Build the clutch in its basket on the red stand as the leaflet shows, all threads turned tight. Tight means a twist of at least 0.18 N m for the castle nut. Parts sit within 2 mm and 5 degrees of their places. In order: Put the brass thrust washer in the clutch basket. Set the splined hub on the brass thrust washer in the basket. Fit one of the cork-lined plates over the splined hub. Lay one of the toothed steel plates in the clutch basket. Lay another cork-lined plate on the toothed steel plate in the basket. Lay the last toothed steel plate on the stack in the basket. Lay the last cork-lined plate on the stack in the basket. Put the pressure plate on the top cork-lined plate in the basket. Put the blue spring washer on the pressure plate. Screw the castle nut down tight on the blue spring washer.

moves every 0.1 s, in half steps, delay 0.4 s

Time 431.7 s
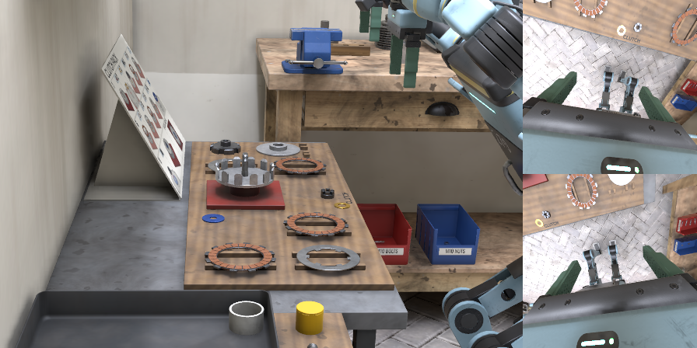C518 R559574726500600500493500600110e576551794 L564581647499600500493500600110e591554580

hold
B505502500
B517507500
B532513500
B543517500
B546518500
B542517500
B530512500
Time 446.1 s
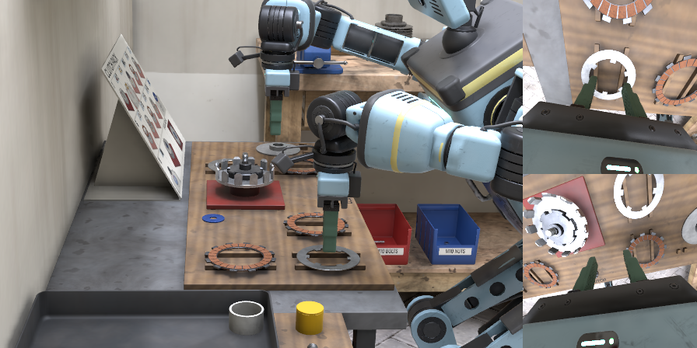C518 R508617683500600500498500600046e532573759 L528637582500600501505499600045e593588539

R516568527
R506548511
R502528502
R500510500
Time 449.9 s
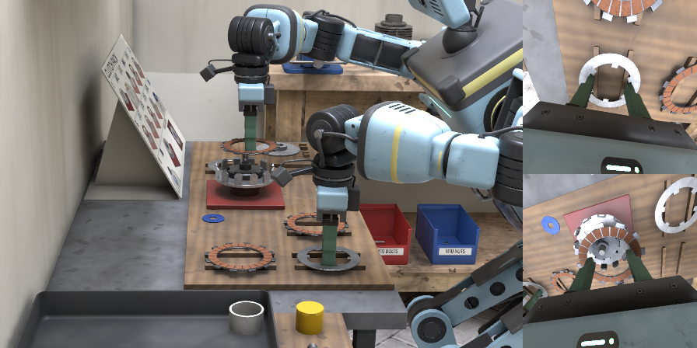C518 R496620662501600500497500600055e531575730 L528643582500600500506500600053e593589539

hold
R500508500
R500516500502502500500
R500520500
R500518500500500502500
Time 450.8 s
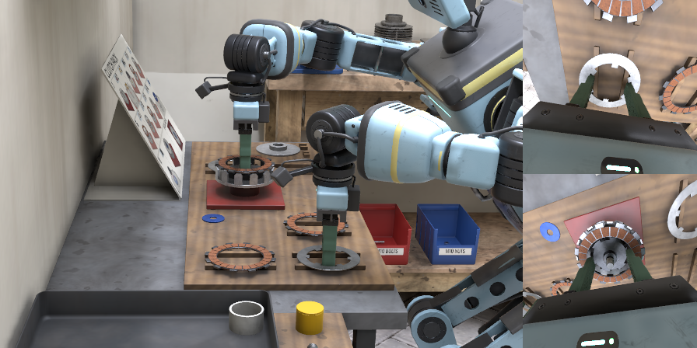C518 R494628659500600500498500600055e531580726 L528643582500600500506500600053e593589539

R500500500
hold
hold
hold
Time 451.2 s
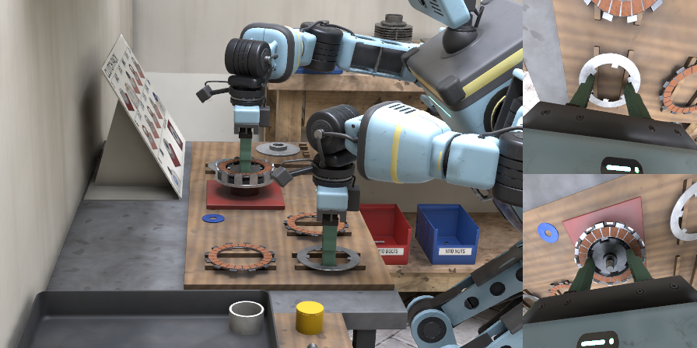C518 R494630659500600500498500600055e531580727 L528643582500600500506500600053e593589539

hold
R500480500 L500484500
R499460504 L500462502
R497446518500498500500 L497432508500498500500
R492446539500494500500 L494416513500496500500
R488460571500488500500 L485414532e467464517
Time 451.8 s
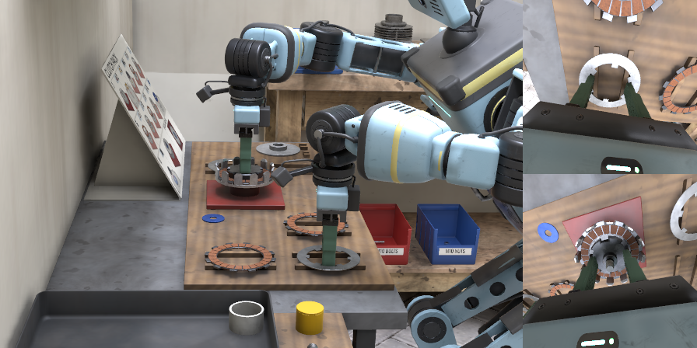C518 R494630659500600500498500600045e531580727 L528643582500600500506500600053e593589539

R484480595500482498500 L476422551500498500500e452456527
R482496607500480498500 L467444572500496500500
R482506607500480500500 L461466585500496500500
R483520601500480500500 L460486591500496500500
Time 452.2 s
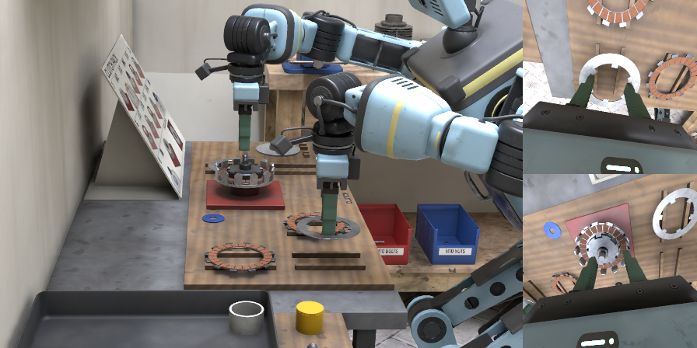C518 R492619665499600500494500600045e531575730 L527628584500600500504500600053e591586540

R484538595500478500500 L458496593e427474558
R487562575500480500500 L458500593500498500500e430476562
R490578553502482498500 L458500595500496500500e434478567
R496572528502488498500 L458502593500496500500
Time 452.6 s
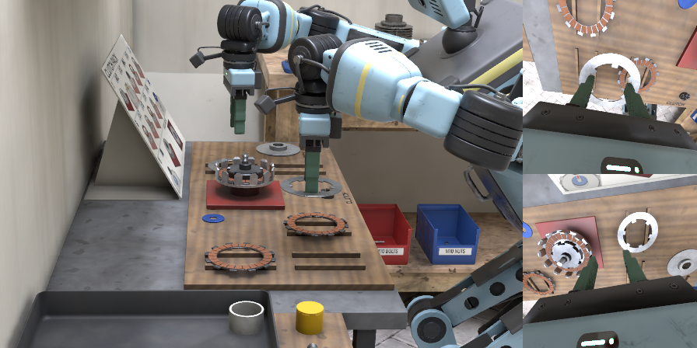C518 R488618687499600500480500598045e530575749 L520617600500600500502500600053e578578548

R498552512e500520512 L458500593
R500526502e501504504 L458500593500496502500
R500508500 L458500595
L458500593502496500500
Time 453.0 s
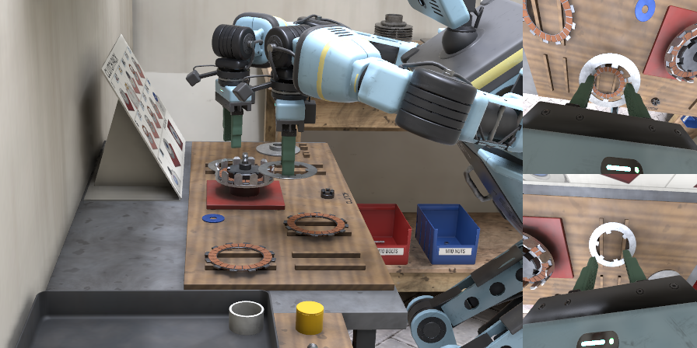C518 R486632702500600500466500594045e531582764 L510617620500600500499500600053e563573561

L458506591
L461516585500498502500
L467530574500498502500
L479538549
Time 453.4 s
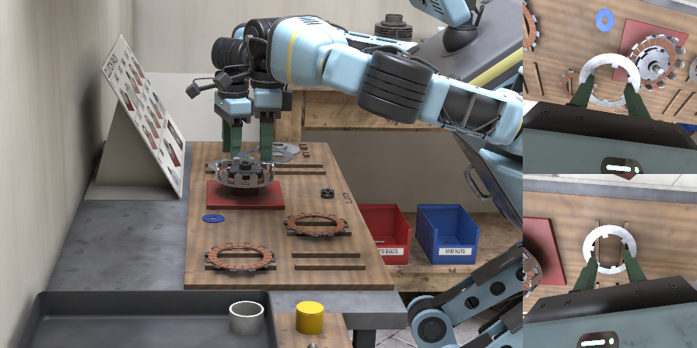C518 R486637703500600500465500594045e531585765 L501617641500600499497501600053e550570578

L489538523e491514521
L495522505
hold
hold
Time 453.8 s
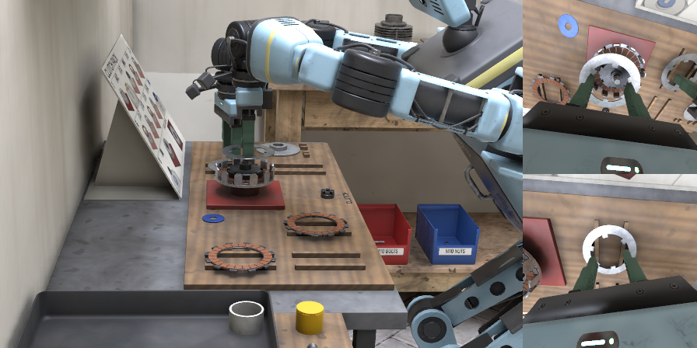C518 R486637703500600500465500594045e531585765 L493622658500600500495500600053e542572596

hold
hold
L502508500500498500500
L502518500
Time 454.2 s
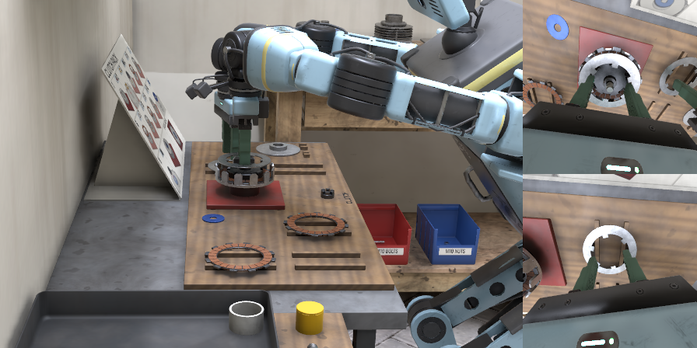C518 R486637703500600500465500594045e531585765 L492626660500600500495500600053e540574599

L502522500
L500518500
L500510500
L500504500
hold
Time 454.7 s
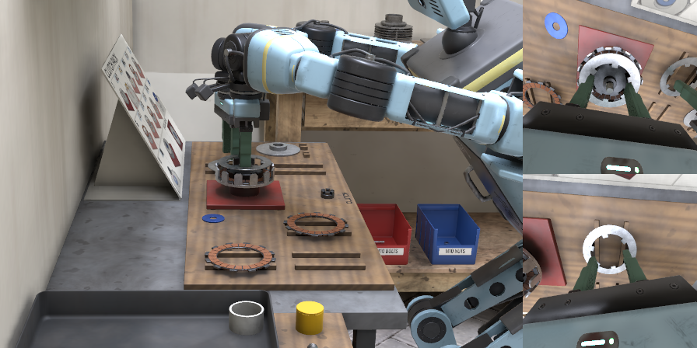C518 R486637703500600500465500594045e531585765 L492628660499600500494500600053e540575599

L500500500500500500490
hold
hold
hold
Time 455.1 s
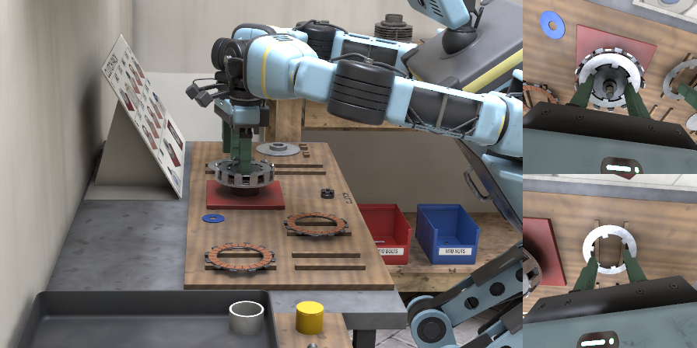C518 R486637703500600500465500594045e531585765 L492630660499600500494500600053e540577599

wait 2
L500482500
L502462498500500500503
L510448489
L520446473e516470472
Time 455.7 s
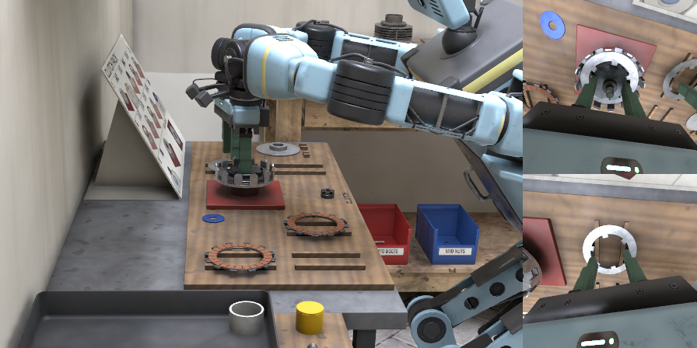C518 R486637703500600500465500594045e531585765 L492630660499600500494500600043e540577599

L538458451500502500500e527474441
L553476431500504500500e534486418
L560490420500504500500e542494407
L563498418500504500500e548498408
